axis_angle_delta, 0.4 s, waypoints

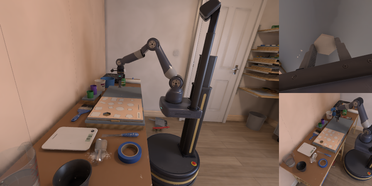R 556 -160 117, 1 0 -100, 3 -100 0, 44. Base. Camera 414 1051 484, -4 -94 -34, -100 2 7

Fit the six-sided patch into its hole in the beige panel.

position: 0.7 14.4 0.0; rotation: 0.06 0.00 -1.00 6.1; gripper: 3.8
base: 0.0 0.0 0.0
